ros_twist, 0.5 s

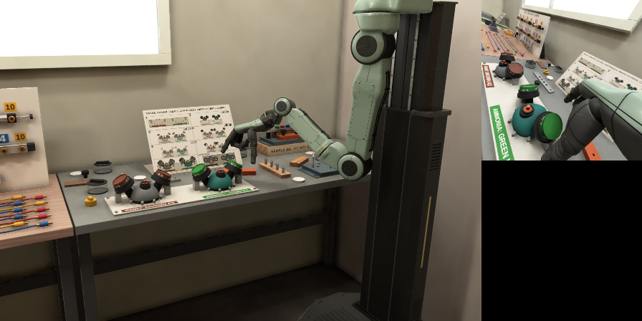R 377 -381 117, 30 -1 -95, 55 -82 18, 82, tips 20 -12 147, 20 125 148, 8 53 91, -14 49 79. Base. Camera 1129 1110 568, -44 -86 -27, -89 46 0

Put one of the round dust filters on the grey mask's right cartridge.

twist: {linear: {x: -0.019, y: -0.006, z: 0.010}, angular: {x: 0.00, y: 0.00, z: 0.00}}
gripper: {position: 0.065}
thumb: {thumb_x: 0.000, thumb_y: 0.025, thumb_z: 0.003}
index: {index_x: 0.000, index_y: -0.027, index_z: 0.003}
middle: {middle_x: 0.000, middle_y: 0.000, middle_z: 0.000}
ring: {ring_x: 0.000, ring_y: 0.000, ring_z: 0.000}
cmd_vel: {linear: {x: 0.000, y: 0.000}, angular: {z: 0.000}}
